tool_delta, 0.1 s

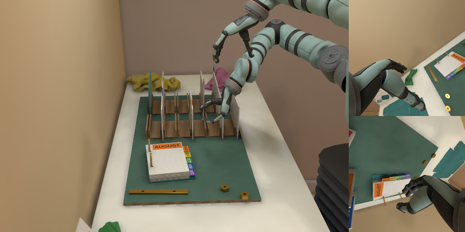R 81 625 1299, -92 37 13, 14 63 -76, 26, tips 13 20 105, 20 59 105, 6 58 105. L 148 356 1088, 0 100 0, 97 0 23, 81, tips 13 10 103, 18 -89 104, 3 -90 105. Base. Camera 800, -1 44 90, 100 3 0

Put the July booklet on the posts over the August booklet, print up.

R501489495500512515501t500500500i500501501m500500500 L500500500
